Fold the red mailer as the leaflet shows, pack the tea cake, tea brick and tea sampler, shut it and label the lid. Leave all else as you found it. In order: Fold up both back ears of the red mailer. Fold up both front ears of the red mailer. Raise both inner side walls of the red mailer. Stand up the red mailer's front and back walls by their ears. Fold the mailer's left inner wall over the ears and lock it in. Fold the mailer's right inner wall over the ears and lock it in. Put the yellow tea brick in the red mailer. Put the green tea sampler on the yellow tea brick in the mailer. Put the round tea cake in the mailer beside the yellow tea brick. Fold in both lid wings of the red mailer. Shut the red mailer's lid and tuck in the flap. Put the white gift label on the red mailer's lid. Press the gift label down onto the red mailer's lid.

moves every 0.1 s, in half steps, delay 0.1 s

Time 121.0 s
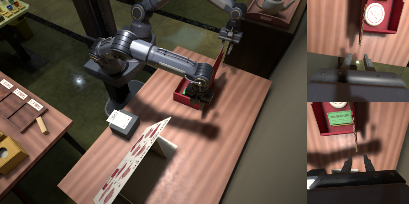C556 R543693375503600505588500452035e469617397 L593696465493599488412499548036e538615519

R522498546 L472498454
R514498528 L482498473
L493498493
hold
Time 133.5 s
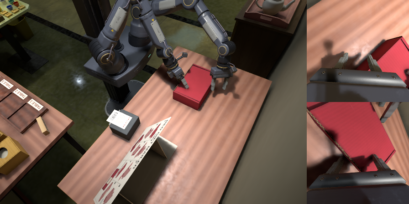C556 R533721429545585474534457416092e474603468 L580720417494592461403486481060e545637502

R483470503 L503460500
R469434500507504501460 L507426504500500500460
R448422487516518496460 L500418528499504501460
R431438475526534495460 L492438555500510503460
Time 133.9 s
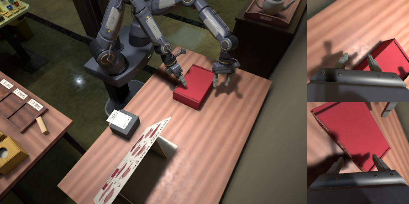C556 R529712429544586476532460414091e467596461 L582710418494592461403486481060e543634503

R420460464533544493460 L488462579501512504500
R414480458535548491460 L481482586501512507460
R410492454538552491473 L479490593501512507461
R409496452538552491500 L478492595503514506500
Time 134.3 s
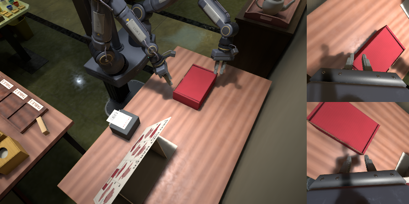C556 R514705422543589482504478403041e448586443 L579703432488592462402483488025e543625516

R411498452535552491500 L478492589503514506500
R414498455535550491500 L481492583501512507500
R421498460533544493500 L487494555
R430498462528540495500 L493498521
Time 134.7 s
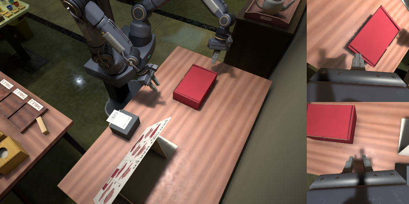C556 R493704411545589492462510408028e427586425 L575702453480591464402478498000e542619531

R435500465526538495500
R437500464526536495500
R435498465527536493500
R433498462528540492500
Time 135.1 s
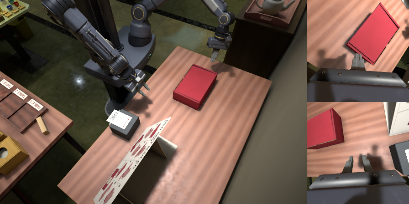C556 R479704403547588497440529425028e411588421 L574702454480591464402478498000e542618533

R423498458533546490500
R416498454535550491500
R410498451535552491500
R411498452535552491500
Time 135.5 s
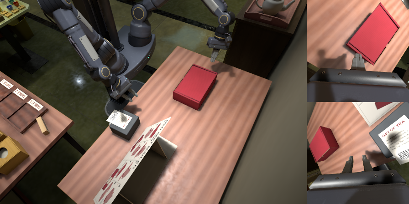C556 R465703395552585501424546454028e405587426 L574702454480591464403478498000e542618532

R411498452538552491500
R411500452538550491500
R409502452537552492500
R413510454534550492500e553522426
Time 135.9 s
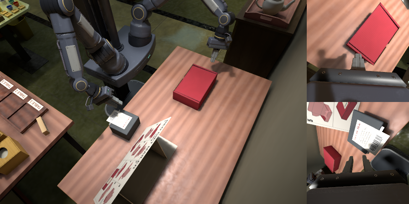C556 R444703383560580502420560505028e409588422 L575702454480591464402478498000e542618532

R421530459530542493500e563540396
R445536470520528495500
R469524486511514497500
hold
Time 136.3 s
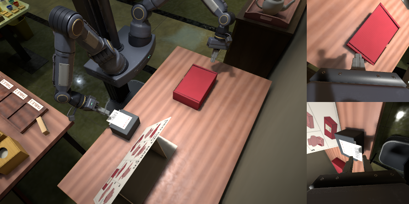C556 R429709375564577501429559538028e419595404 L575702454480591465402478498000e542618532

hold
R500500503
hold
hold
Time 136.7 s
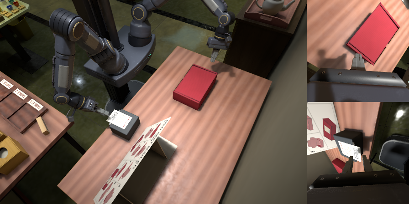C556 R429709375564577501429559538028e420596402 L574702454480591464402478498000e542618532

R510514502
R523528500
R527534502
R527530502
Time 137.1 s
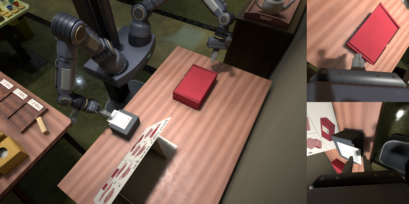C556 R432713375564577501428559538028e422598399 L574702454480591465402478498000e542618532

R520514500
R514498497
R509486497
R506482497
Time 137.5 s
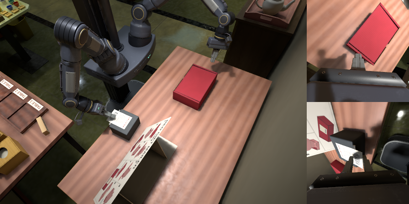C556 R436716374564577501428558538028e424600396 L574702454480591465402478498000e542618532

R506478497
R504480499
hold
R499496501
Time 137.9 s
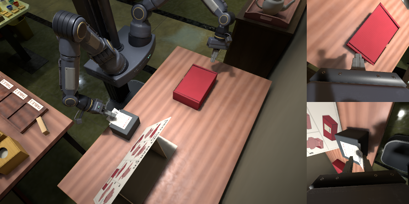C556 R438712374564577501428559538028e423597401 L574702454480591464402478498000e542618532

hold
R500498503499498499472
hold
R499498501500500500500
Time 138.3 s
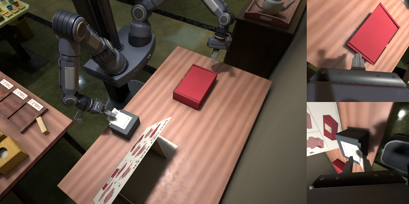C556 R438712374564577501428559537028e422597401 L574702454480591465402478498000e542618532

hold
hold
hold
hold
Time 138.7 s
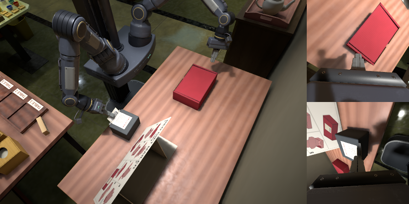C556 R438711374564577501428559538000e422597401 L574702454480591465402478498000e542618532

hold
R514454497
R531410498
R557402506
R573420518499502499500
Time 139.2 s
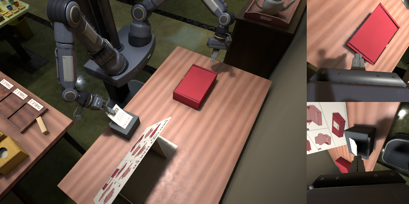C556 R442700373563577501428558538000e417591412 L574702454480591465402478498000e542618532

R592448531500502497500
R600474539500504497500
R604490544
R604496546497502497500
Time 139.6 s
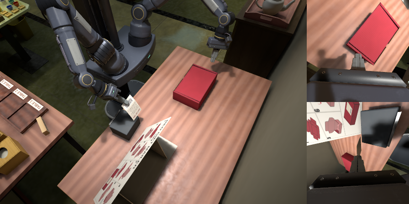C556 R462690380564577500429559539000e403588428 L575702454480591465402478498000e542618532

R606500548499502496500
R607500549500502497500
R604500546500504497500
R604500546
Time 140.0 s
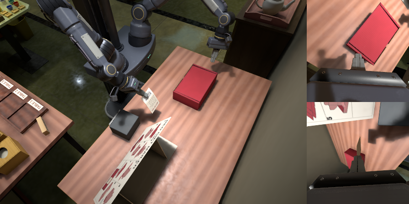C556 R486690390565576498431561539000e405588425 L575702454480591465402478498000e542618532

R604500546499502499500
R606500548499502499500
R604500546500504497500
R604500546500504497500
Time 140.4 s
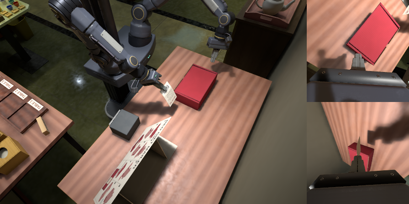C556 R508691400566575497432562540000e418588419 L575702454480591465402478498000e542618532

R606500545497502497500
R607498546
R604498546500502497500
R607498546500504497500
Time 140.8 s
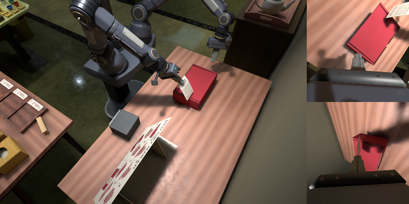C556 R528691408567574495433563540000e436590417 L575702454480591465402478498000e542618532

R604500544e604510578
R597498542499502499500e598512603
R559496526e559510571
R520496509e521506527
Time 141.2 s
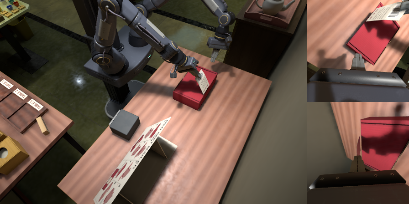C556 R553692419568573493435564541000e458592432 L575702454480591464403478498000e542618532

R497496497500500497500e503502500
Re501500496
hold
hold
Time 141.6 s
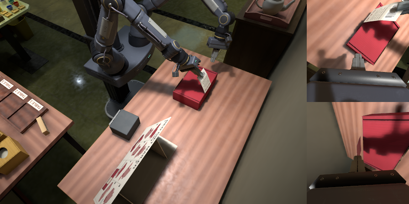C556 R554691419568573493436564541000e460592436 L574702454480591464403478498000e542618533

hold
hold
R499500499
R497500497
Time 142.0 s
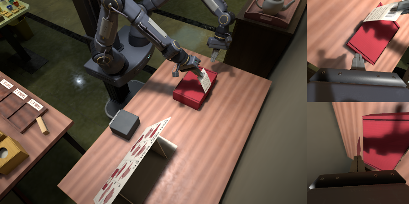C556 R554691419568573493436564541000e460592435 L575702454480591464403478498000e542618533

hold
hold
hold
R484510510e488506450
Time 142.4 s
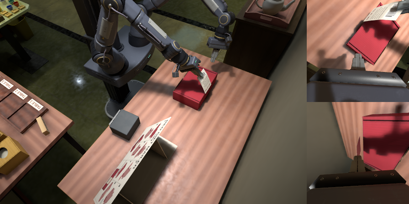C556 R554691419568573493436564541000e460592435 L575702454480591464403478498000e542618533

R470520518e476512406
R463520519500500500500e474516408 L493500490
R460522525e484516432 L476508459
R456530529 L460516430500502500500
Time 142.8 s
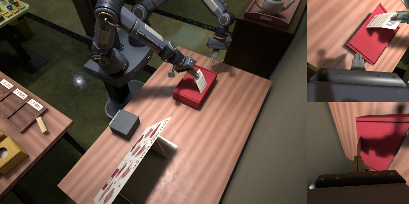C556 R549695422568573493436564541000e456594421 L574702454480591464402478498000e542618532

R462542526 L450518415
R470552521 L450518415
R479558515 L450520415
R487554510 L451520413
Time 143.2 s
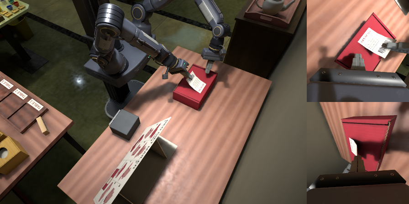C556 R541705427568573493435564541000e457599410 L564707435479591465403478499000e542621520

R493532504 L450518415
L454516425
L471508456
L490502484
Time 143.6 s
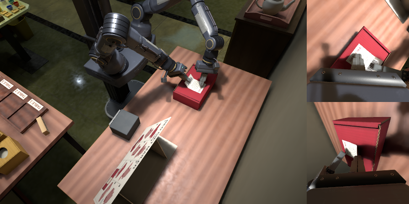C556 R540711428568573493435564541000e461605405 L554711417479591465403478499000e540625506

hold
hold
hold
L499500501
L500510503
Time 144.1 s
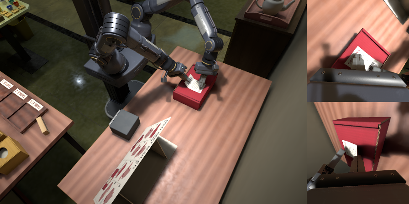C556 R539711428568573493435564541000e461605405 L554711417480591465402478499000e540625504

L500520503
L500524503
R499500501500500500514 L499522501
L499514501
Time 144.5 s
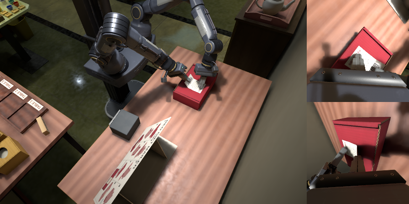C556 R540711428568573493435564541000e461605405 L554714417479591465403478499000e540627504

hold
hold
hold
hold
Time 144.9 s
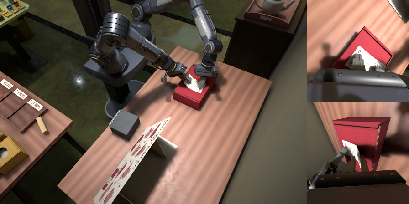C556 R539711428568573493435564541014e462605405 L554715417480591464402478499000e541627504

hold
hold
hold
R500498500
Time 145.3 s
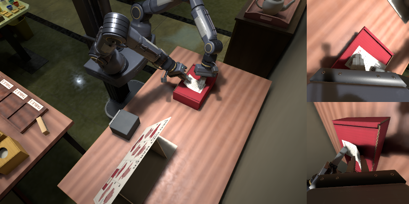C556 R539711428568573493435564541014e462605405 L554715417480591464402478499000e541627504

R493494501
R460480502
R425464498
R418456474
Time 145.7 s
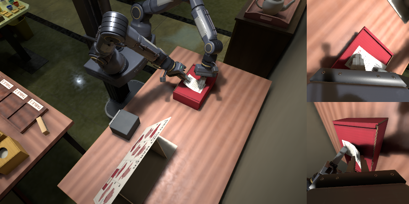C556 R538710428568573493435564541014e458603405 L554715417479591464403478499000e541627504

R427452448500500500540 L499508501
R433450434500500500540 L494492506
R434450433500500500540 L487476510
R438454437500500500540 L469478519
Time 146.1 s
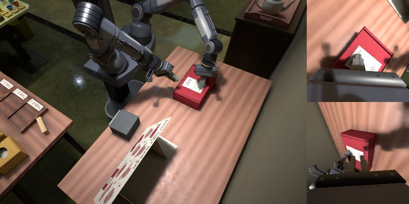C556 R520699419568573493435564541014e435594407 L554714417480591465402478499000e540627504

R443456444500500500540 L456490529
R459468461500500500532 L462510526500502500500
R480484480 L479526515
L493528507
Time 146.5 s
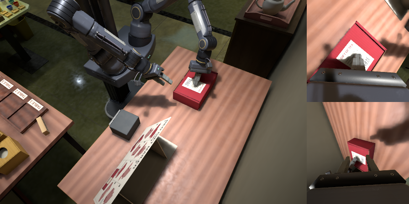C556 R509690407568573493436564541054e416590415 L547712422480591465402478500000e538621508

hold
L497500503
R499500501 L494482506e497492508
L479476515e493480518
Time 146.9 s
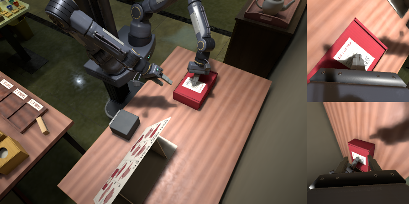C556 R508690406568573493435564541060e415590415 L546715422479591464402478500000e539622508

L456484529e487470524
L453506529e490478518
L473526518e500500503
L490528507e506510494
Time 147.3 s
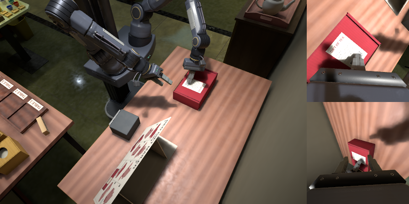C556 R508690406568573493435564541060e415590415 L539713427479591465402478500000e537617512

L499514501e504508496
L499500501e501502499
L499482501e496494504
L504460513e491480520
